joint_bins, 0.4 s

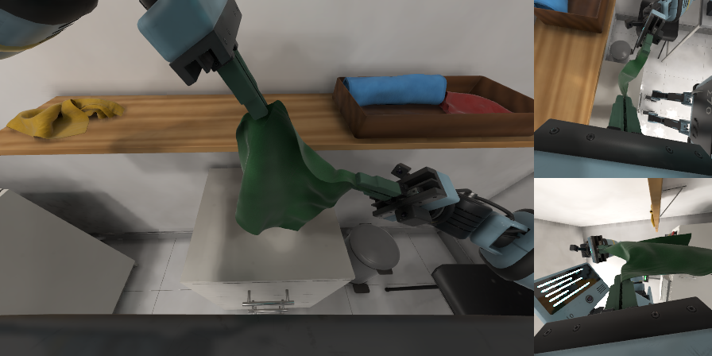R joints 52 71 -43 128 10 41 -36, 373 -152 1100, 7 94 34, 19 32 -93, 2. L joints 128 26 -60 107 108 -91 -3, 408 13 1210, 9 -47 -88, -99 0 -11, 2. Torso joints 418. Base. Head 0 49. Camera 186 0 1323, 66 0 -75, 0 -100 0

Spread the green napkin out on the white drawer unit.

153 146 111 122 108 141 199 7 119 132 127 139 124 134 131 8 128 128 128 128 128 128
